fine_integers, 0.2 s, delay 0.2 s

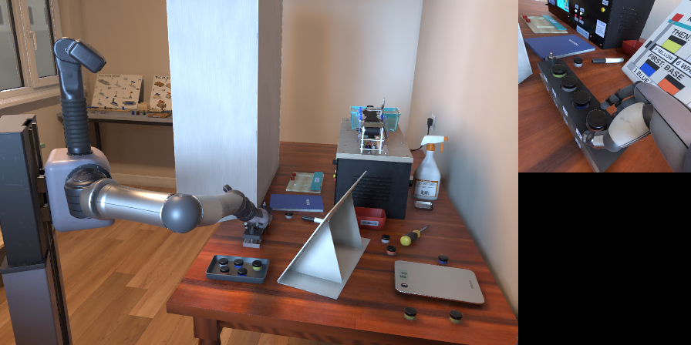R 557 -28 56, 1 57 -82, 100 -3 0, 27, tips 13 12 104, 13 67 105, 5 36 59, -8 34 52. Base. Camera 149 -1274 676, 30 90 -32, 95 -32 1
55748,-2826,5599,-19061,-18451,-5950,2689,1264,1206,10432,1259,6678,10533,522,3632,5869,-829,3427,5244,0,0,0

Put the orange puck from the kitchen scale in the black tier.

55251,-4254,7671,-19539,-18075,-6041,2637,1271,1238,10432,1253,6580,10464,522,3644,6195,-829,3383,5484,0,15,-2
